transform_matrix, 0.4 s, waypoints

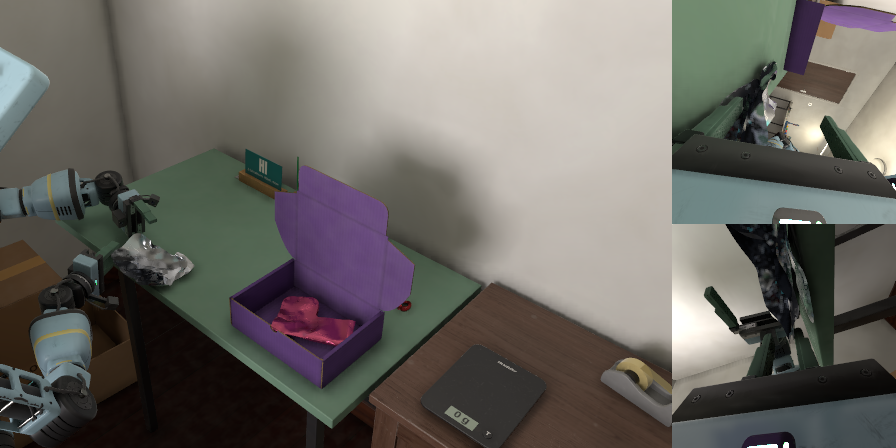R 457 252 43, 73 69 0, -9 10 -99, 28. L 549 242 67, 22 -96 -19, 4 -18 98, 109. Base. Camera 279 -1079 1000, 42 71 -56, 87 -48 5
right matrix: 0.681 -0.092 0.726 0.457 -0.719 0.103 0.687 0.252 -0.138 -0.990 0.004 0.043; gripper: 0.028
left matrix: 0.975 0.035 0.220 0.549 0.223 -0.184 -0.957 0.242 0.007 0.982 -0.187 0.067; gripper: 0.109
base: 0.000 0.000 0.000

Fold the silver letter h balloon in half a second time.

right matrix: 0.649 -0.088 0.756 0.459 -0.749 0.098 0.655 0.249 -0.132 -0.991 -0.002 0.041
left matrix: 0.975 0.038 0.220 0.549 0.223 -0.189 -0.956 0.242 0.005 0.981 -0.193 0.064; gripper: 0.110
